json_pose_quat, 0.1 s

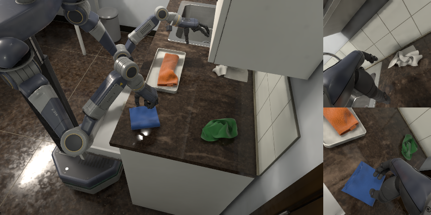R 468 -71 1002, -24 -10 -97, 88 39 -26, 33, tips 14 23 124, 24 71 125, 6 71 125, -10 40 66, -22 39 60. L 633 420 1043, 49 9 -87, -85 -16 -50, 96, tips 15 12 123, 24 -104 125, 6 -106 125, -10 -41 65, -21 -39 59. Base. Camera 658 -655 1761, -11 61 -79, 97 23 3
{"right": {"position": [0.468, -0.071, 1.002], "rotation": [0.075, -0.541, -0.831, 0.109], "gripper": 0.033, "thumb": [0.014, 0.023, 0.124], "index": [0.024, 0.071, 0.125], "middle": [0.006, 0.071, 0.125], "ring": [-0.010, 0.040, 0.066], "little": [-0.022, 0.039, 0.060]}, "left": {"position": [0.633, 0.420, 1.043], "rotation": [0.199, -0.743, 0.617, -0.166], "gripper": 0.096, "thumb": [0.015, 0.012, 0.123], "index": [0.024, -0.104, 0.125], "middle": [0.006, -0.106, 0.125], "ring": [-0.010, -0.041, 0.065], "little": [-0.021, -0.039, 0.059]}, "base": [0.000, 0.000, 0.000]}

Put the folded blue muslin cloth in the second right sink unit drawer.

{"right": {"position": [0.470, -0.074, 1.002], "rotation": [0.076, -0.584, -0.801, 0.105], "thumb": [0.015, 0.023, 0.124], "little": [-0.022, 0.039, 0.059]}, "left": {"thumb": [0.015, 0.013, 0.123], "index": [0.024, -0.106, 0.124], "ring": [-0.010, -0.041, 0.066]}}
